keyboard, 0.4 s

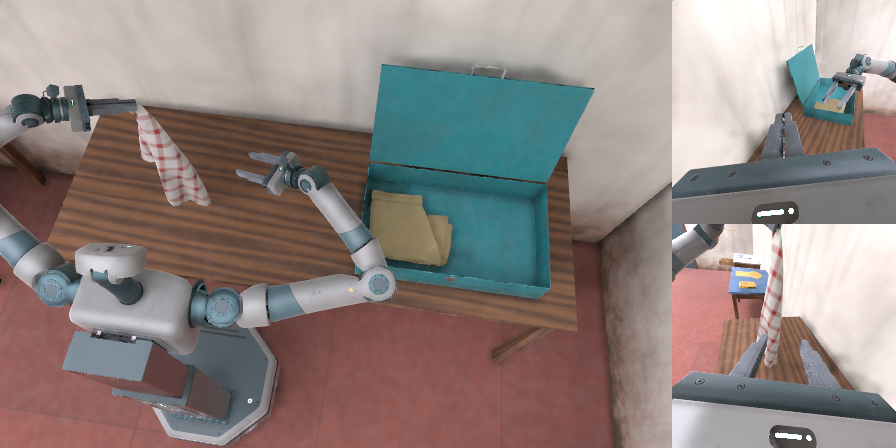R -264 1346 834, -82 38 44, 48 0 88, 61. L -575 1178 926, 87 34 35, 37 0 -93, 4. Base. Camera 2601, 1 91 42, 100 -1 0

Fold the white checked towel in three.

L> z2
